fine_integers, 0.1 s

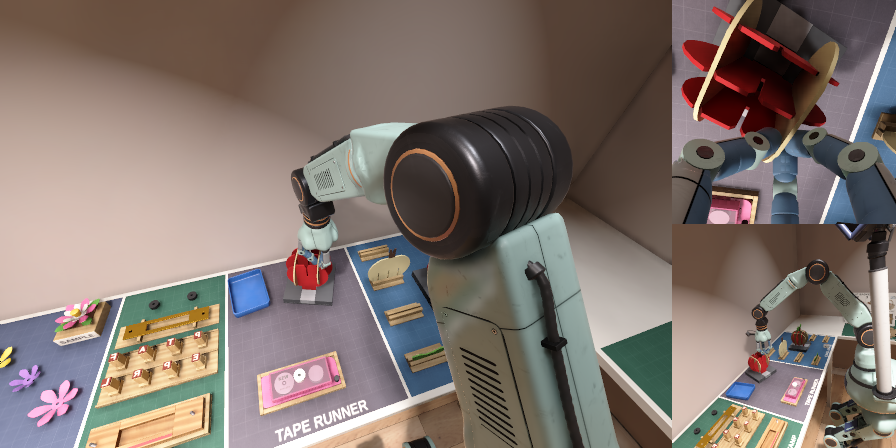R 502 103 142, 5 -1 -100, -33 -94 -1, 1, tips 0 -10 146, 6 5 146, -6 5 146. Base. Camera 55 187 689, 71 -20 -68, -28 -96 0
50180,10260,14159,30951,-5316,807,149,0,-1047,14641,643,498,14583,-609,462,14630,0,0,0

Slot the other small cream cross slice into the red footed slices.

50159,10255,14205,30951,-5316,810,691,0,-1446,14641,998,647,14582,-957,610,14626,-4,5,0
